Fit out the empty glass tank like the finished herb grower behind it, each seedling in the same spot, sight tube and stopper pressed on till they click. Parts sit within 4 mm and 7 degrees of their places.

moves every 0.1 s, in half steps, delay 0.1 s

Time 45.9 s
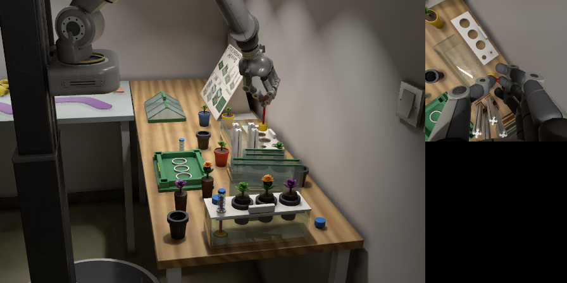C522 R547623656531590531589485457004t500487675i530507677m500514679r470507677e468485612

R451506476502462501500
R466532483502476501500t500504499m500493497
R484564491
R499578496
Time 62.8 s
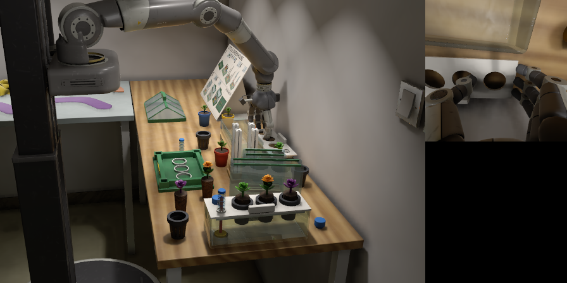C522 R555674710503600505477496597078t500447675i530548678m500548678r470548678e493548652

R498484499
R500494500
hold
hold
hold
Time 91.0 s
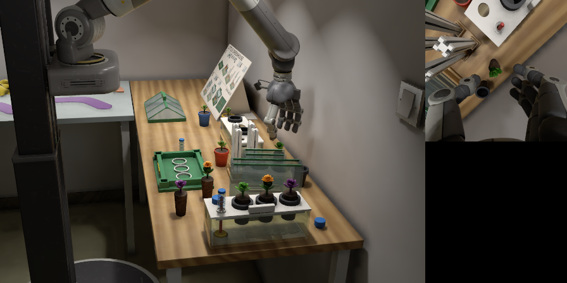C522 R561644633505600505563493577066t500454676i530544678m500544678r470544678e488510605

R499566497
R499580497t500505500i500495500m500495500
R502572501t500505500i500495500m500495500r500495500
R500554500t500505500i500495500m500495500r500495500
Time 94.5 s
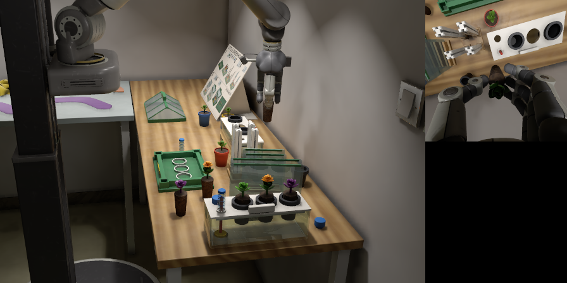C522 R550622646501600506506494600033t500472675i530524677m500529678r470526677e478496605

R473502531500444500500
R473502531500446500500
R473502531499446502500
R473506531499446502500
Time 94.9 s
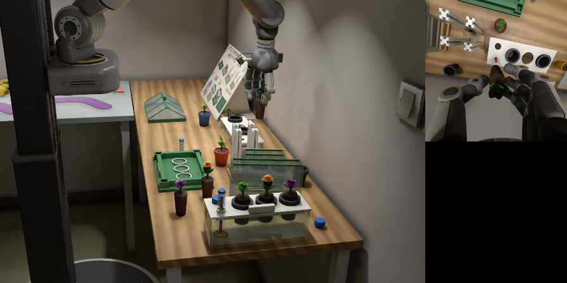C522 R544622652498600505464495593033t500472675i530524677m500529678r470526677e478496604

R476508530500444500500
R476510530500444500500
R476514530500448500500
R470530534500466500500
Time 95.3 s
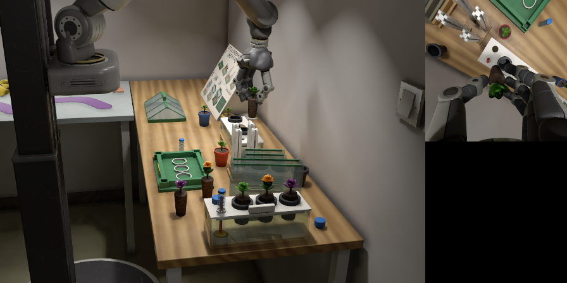C522 R539624659496600503428495570033t500472675i530524677m500529678r470526677e479497605

R469544536500484500500
R480548523
R491540510
R498524499502500501500
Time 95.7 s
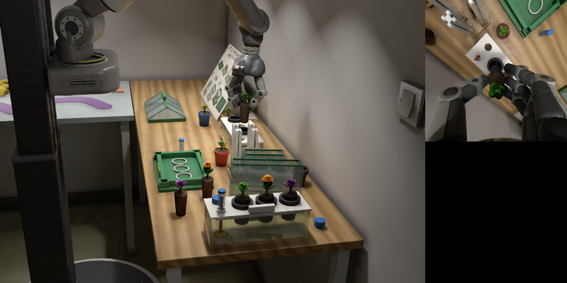C522 R533632666495600502417495556033t500472675i530524677m500529678r470526677e483501609

hold
hold
hold
hold
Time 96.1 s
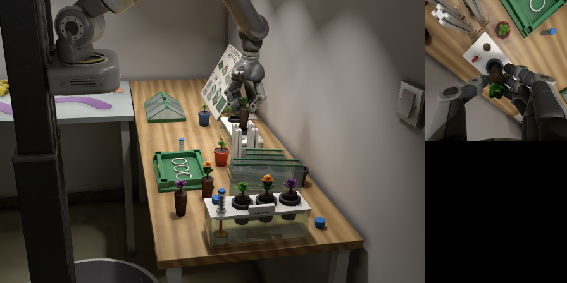C522 R533635666495600503417494556033t500472675i530524677m500529678r470526677e484503609

R501528498
R503556499501500498500
R502566501
R500558500
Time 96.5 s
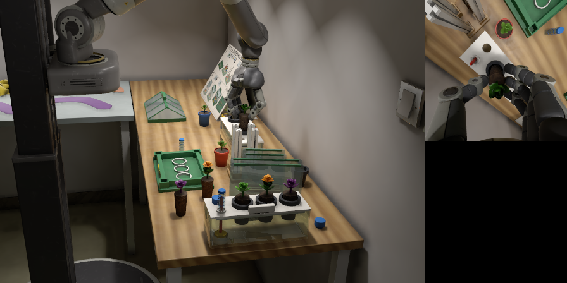C522 R533643666496600503417495556033t500472675i530524677m500529678r470526677e486506610

R498542499
R500528500
R500514500
R500504500
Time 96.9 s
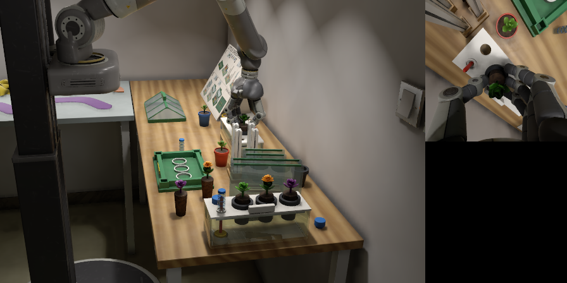C522 R533652666496600503417495556033t500472675i530524677m500529678r470526677e490512611

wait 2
R500500500t500503499m500495499
Rt500501500m500498500
Rt500499500i500501500m500501500r500501500
Rt500498500i500503500m500502500r500503500
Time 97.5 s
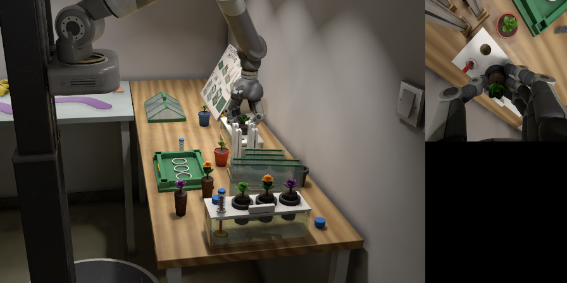C522 R533652666496600503417495556034t500472675i530524677m500529678r470526677e490513612

Rt500496500i500504500m500503500r500504500
Rt500495500i500505500m500504500r500505500
Rr500503500
Rt500496500i500504500m500501499r500502500
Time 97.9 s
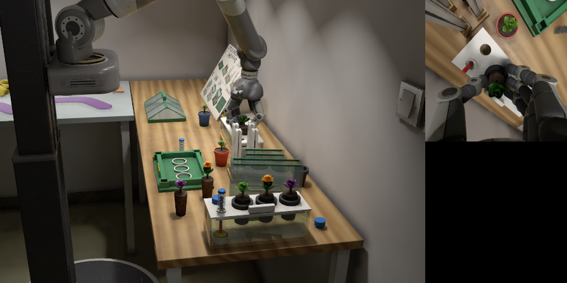C522 R533652666496600503417495556040t500469676i530528677m500532678r470529677e490513612

Rr500502500
Ri500503501m500499500r500502501
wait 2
R501468498t500494500i500506500m500505500r500505500
R503434497r500505500e478464483
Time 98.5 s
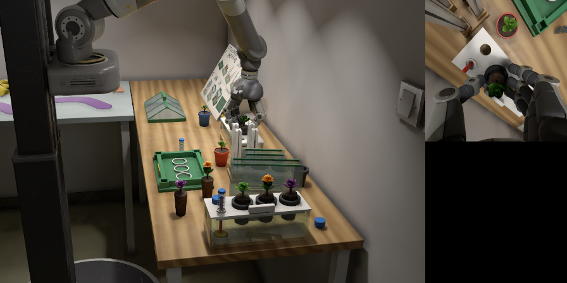C522 R533651666496600503417495556045t500465676i530533678m500533678r470533678e490513612

R509424486
R516434476i500502500
R518452476
R514470482
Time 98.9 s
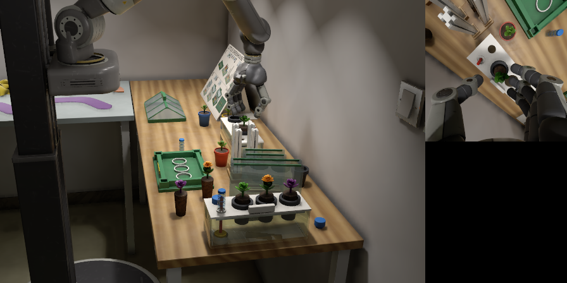C522 R536636662496600503417495556055t500460676i530538678m500538678r470538678e485504607

R507486490
hold
hold
hold
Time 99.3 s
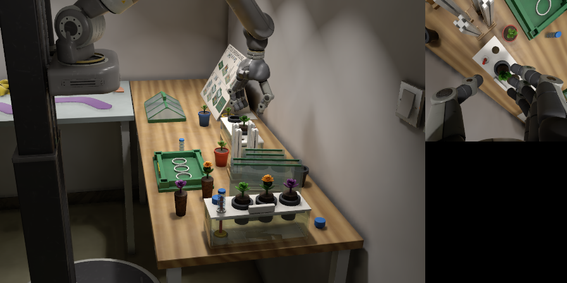C522 R537633660496600503417495556055t500460676i530538678m500538678r470538678e483503605

Ri500501500r500501500
Rt500492503i500512502m500507502r500512502
Rt500475505i500537502m500524504r500537502
Rt500459503i500562493m500540502r500564493
Rt500456498i500571479m500543498r500574477
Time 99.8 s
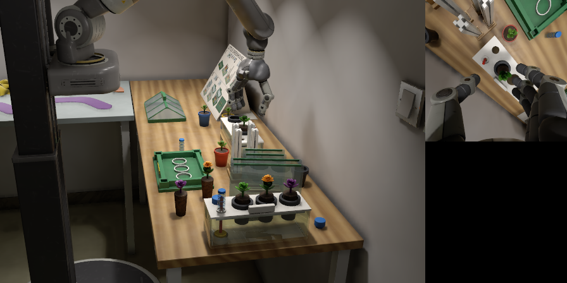C522 R537633660496600503417495556081t500447679i530560681m500552682r470559681e483503605

Rt500468496i500545483m500531496r500552478
Rt500482496i500523487r500522487
Rt500490497i500511492r500510492
Rt500496498i500509493
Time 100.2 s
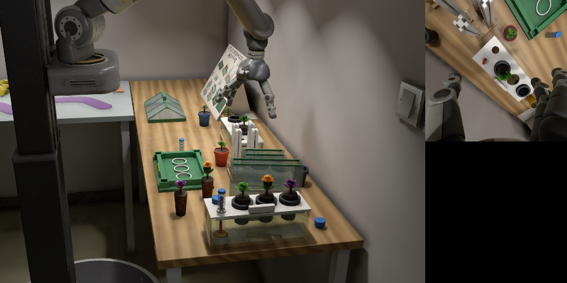C522 R537633660496600503417495556152t500410677i530616663m500589679r470620661e483503605

R501498496t500502499m500497500
R515488480t500511500m500489500
R530478459500502500500t500511500m500489500
R543490438501518498500t500511499m500490499
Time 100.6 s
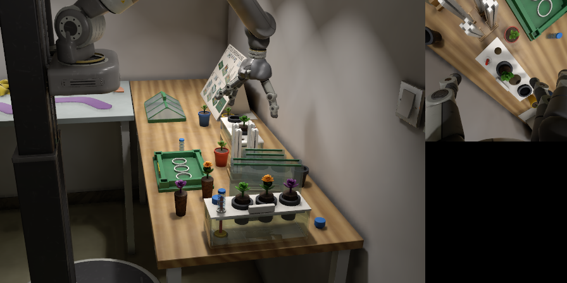C522 R539632657496600503417495556145t500415677i530624657m500582679r470625657e483502604

R554508425504534495500t500509499m500490499
R557520422504540493500t500507499m500490499
R557522420504542493500t500506500m500489500
R555524421502542492500t500506500m500488500
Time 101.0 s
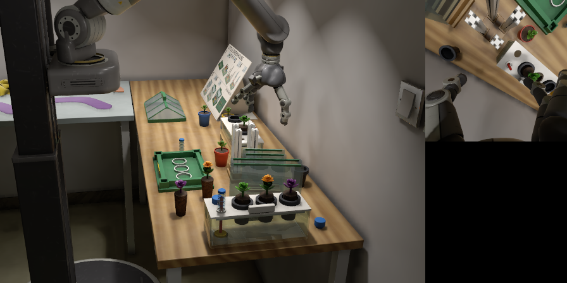C522 R551633641501600506434496575121t500425676i530624657m500570678r470625657e483504597

R555524421501542492500t500507500m500487500
R554528423501542492500t500508500m500488500
R554530425501540490500t500508500m500488500
R553536427501540492500t500509500m500489500
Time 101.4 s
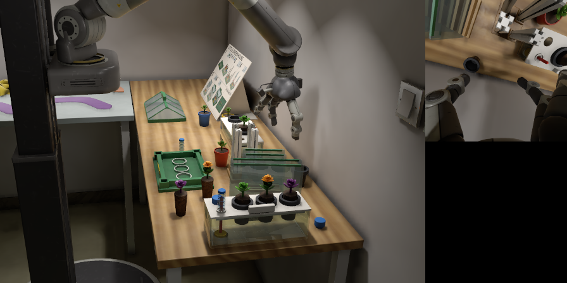C522 R563639624508600506461498592100t500432676i530624657m500556678r470625657e485509592

R550542430500536494500t500509500m500495500e517542480
R542552442500520494500t500509500m500496500
R531558457t500510500
R516552478t500510500
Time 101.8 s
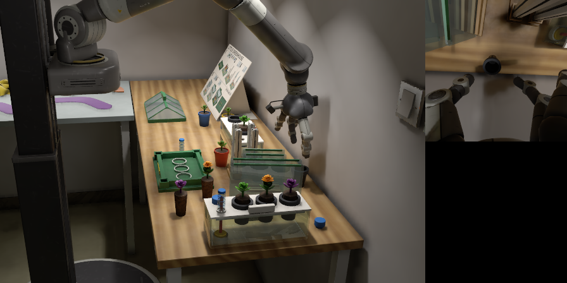C522 R573650610513599504481498598083t500441676i530624657m500548678r470625657e489519588

R506540494t500498500m500498500
R500520500t500507500i500497502m500484498r500497503
R497506501498500499500t500503500i500501499m500499500r500499500
Ri500501499m500503500
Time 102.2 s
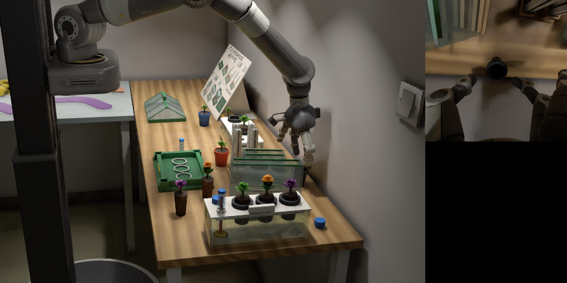C522 R575657608513599504481499598070t500447676i530623659m500540677r470624658e491526587

Rt500503500m500508501r500501499
Rr500505496
R500498500r500505496
hold
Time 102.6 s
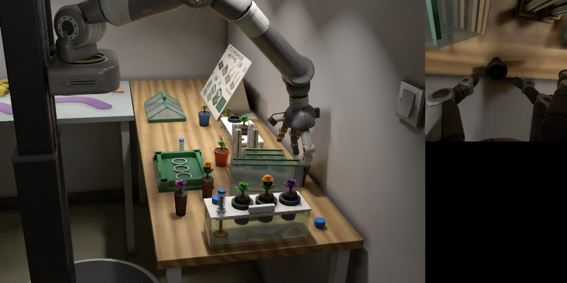C522 R575657608513599503481499598072t500450676i530624657m500546678r470623658e491526587

hold
R500526500
R500550500
R500552500
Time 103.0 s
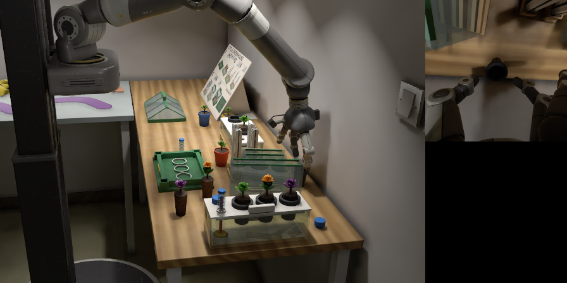C522 R575660608513599504481499598072t500451676i530624657m500546678r470623658e492527587

R503534499
R500516500
hold
hold
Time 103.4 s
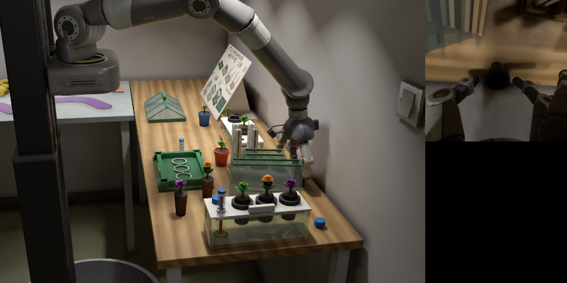C522 R575667608513599504481499598072t500451676i530624657m500546678r470623658e494533588

hold
Rt500508500m500492500
Rt500512500m500488500
Rt500512500m500488500
Rt500502499m500498499
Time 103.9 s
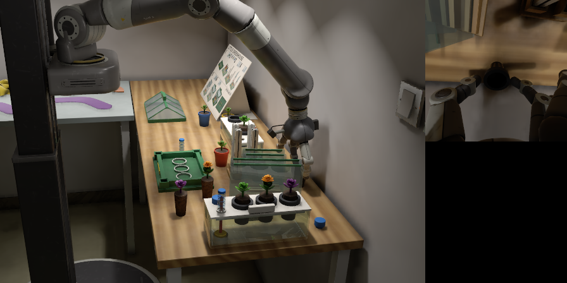C522 R575667608513599503481499598057t500458676i530624657m500539678r470623658e494533588

Rt500504499i500497503m500494499r500499500
Rt500507498i500493506m500488497r500495504
Rt500509498m500486497r500492507
Rt500510498i500492506m500486497r500493506
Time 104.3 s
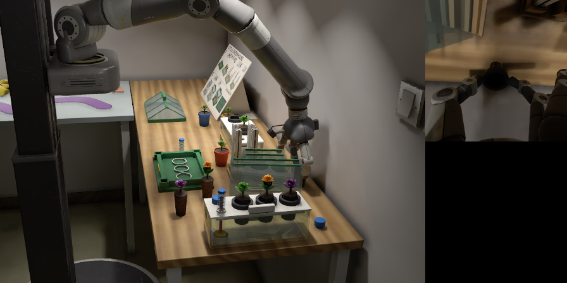C522 R575667608513599503481499598053t500460676i530621661m500536678r470617663e494533588

Ri500492506r500494504
Ri500492506r500495504
Ri500492505r500497502
Ri500492505
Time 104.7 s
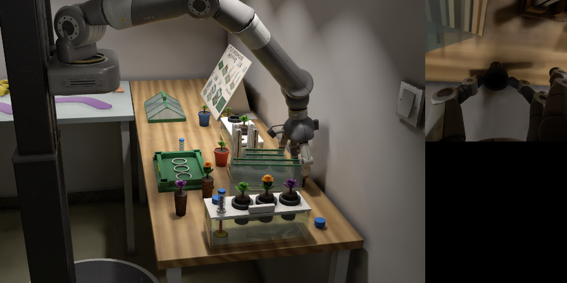C522 R575667608513599503481499598052t500461676i530612667m500536678r470608670e494533588

Ri500492505
R497482501i500492505r500498501
R496448505i500492504
R490422518r500497502
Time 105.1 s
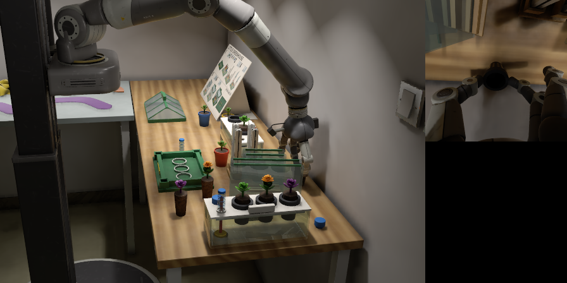C522 R575664608513599504481499598052t500461676i530602673m500536678r470607671e494531588

R478416535502504501500r500496502
R466422552501512503500i500496501
R460432565499522502500
R455442574500528500500r500497501
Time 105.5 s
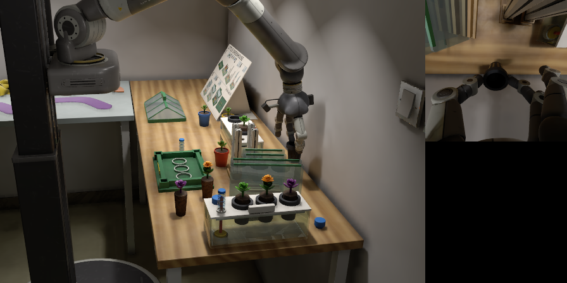C522 R569646617514599503487498599051t500461676i530596676m500536678r470603673e488516591

R455448576500530500500r500496502
R452452577499532502500
R451456579499532502500r500496502
R453458581499530502500
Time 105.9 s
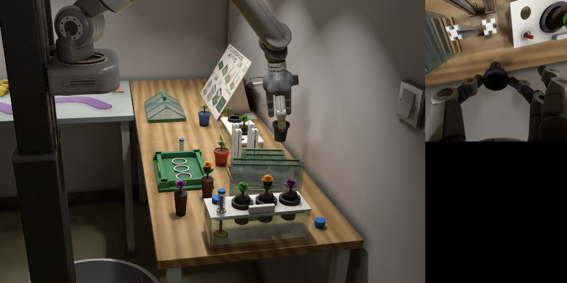C522 R559635634515599500511499599051t500461676i530594676m500536678r470599675e482501604

R451458579499530502500e470462553
R451456579501530503500
R451456579502530501500r500498501
R451458581500530500500
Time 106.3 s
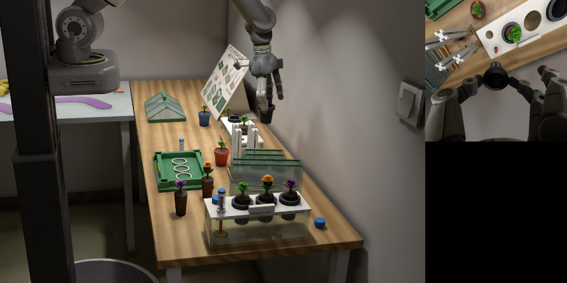C522 R549625651514599497534498594051t500461676i530594676m500536678r470597676e475492617

R450460583499530502500
R450468583499530502500
R450482583500532500500
R454512578500524500500
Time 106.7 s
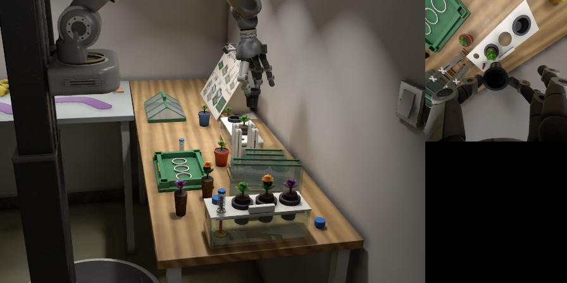C522 R537618669513599494555498583051t500461676i530594676m500536678r470596676e468486629

R461548567499512502500
R475574545
R487584521502502501500
R494574506
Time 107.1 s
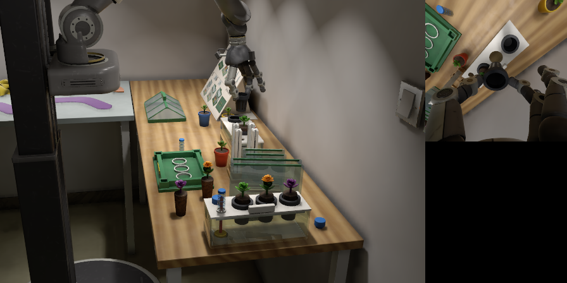C522 R530629682511599492563499578051t500461676i530594676m500536678r470596676e469490640

R497556501
R500534500
hold
R501502498
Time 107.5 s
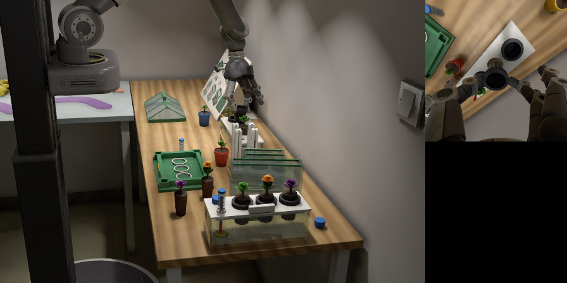C522 R530640683511599493563499577051t500461676i530594676m500536678r470596676e474497644

hold
hold
hold
hold
R498524499
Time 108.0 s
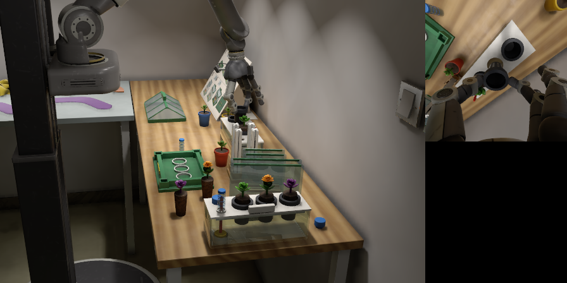C522 R530640683511599493563498578051t500461676i530594676m500536678r470596676e474497644

R498550499
R498558499498500499500
R500548500
R498536499
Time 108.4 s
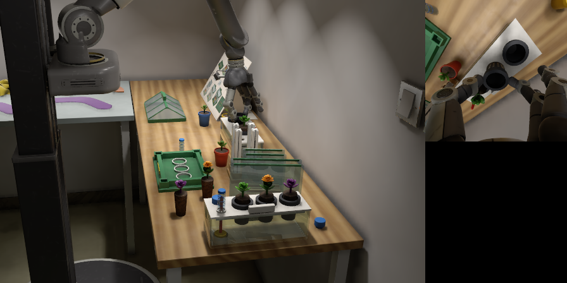C522 R530649682511599492563499578051t500461676i530594676m500536678r470596676e477502647

R500526500
R500512500
hold
hold
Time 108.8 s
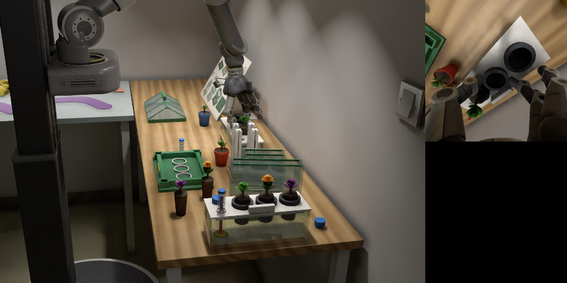C522 R529655682512599492563499578051t500461675i530594676m500536678r470596676e478506649

hold
Rt500506499m500490498
Rt500502500m500497500
Rt500499500m500501500
Rt500498500m500502500
